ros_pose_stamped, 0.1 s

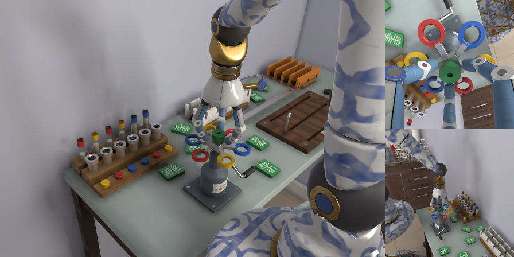R 376 -102 187, 0 0 -100, -53 85 0, 41, tips 0 -28 146, 25 14 146, -25 14 147. Base. Camera -12 408 653, 55 -60 -58, -71 -70 5
pose: {position: {x: 0.3758, y: -0.1017, z: 0.1871}, orientation: {x: -0.278, y: 0.961, z: 0.000, w: 0.000}}
gripper: {position: 0.0407}
thumb: {thumb_x: 0.0000, thumb_y: -0.0283, thumb_z: 0.1463}
index: {index_x: 0.0246, index_y: 0.0141, index_z: 0.1465}
middle: {middle_x: -0.0247, middle_y: 0.0141, middle_z: 0.1465}
base: {forward: 0.0000, left: 0.0000, turn_left: 0.000}

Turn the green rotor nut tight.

pose: {position: {x: 0.3759, y: -0.1017, z: 0.1879}, orientation: {x: -0.272, y: 0.962, z: 0.000, w: 0.000}}
gripper: {position: 0.0325}
thumb: {thumb_x: 0.0000, thumb_y: -0.0241, thumb_z: 0.1463}
index: {index_x: 0.0206, index_y: 0.0121, index_z: 0.1465}
middle: {middle_x: -0.0206, middle_y: 0.0121, middle_z: 0.1465}
